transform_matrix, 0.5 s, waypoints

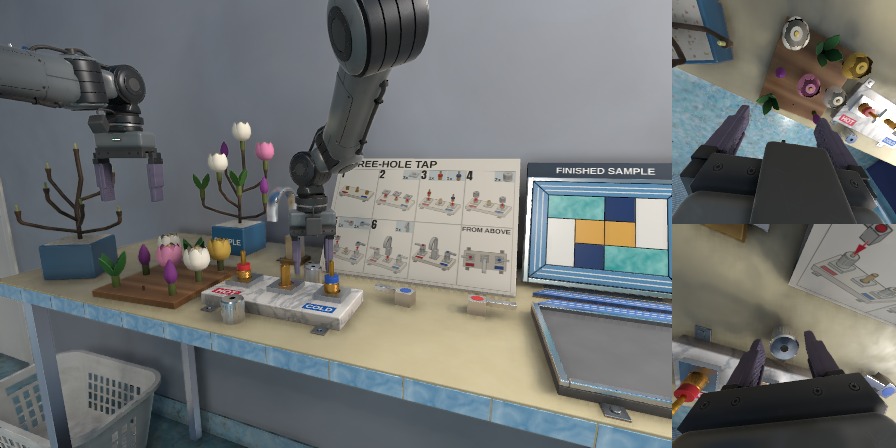R 441 -185 39, 0 0 -100, 23 -97 0, 56. L 390 172 196, 0 0 -100, 0 -100 0, 94. Base. Camera -267 -299 275, 98 9 -20, 9 -100 0
right matrix: 0.973 0.233 -0.004 0.441 0.233 -0.973 -0.002 -0.185 -0.004 0.001 -1.000 0.039; gripper: 0.056
left matrix: 1.000 0.000 0.000 0.390 0.000 -1.000 0.000 0.172 0.000 0.000 -1.000 0.196; gripper: 0.094
base: 0.000 0.000 0.000

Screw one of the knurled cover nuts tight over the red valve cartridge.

right matrix: 0.972 0.233 -0.001 0.441 0.233 -0.972 -0.002 -0.186 -0.002 0.002 -1.000 0.027; gripper: 0.026
left matrix: 1.000 0.000 0.000 0.389 0.000 -1.000 0.000 0.172 0.000 0.000 -1.000 0.196
